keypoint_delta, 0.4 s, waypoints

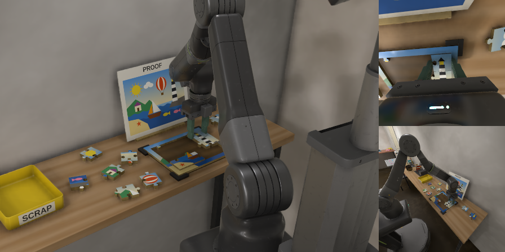R 66 798 1370, 0 100 -1, 77 1 64, 47. Base. Camera 822, 2 49 87, 100 -5 0

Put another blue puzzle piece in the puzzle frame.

R500501500488499490511500509 B500500500
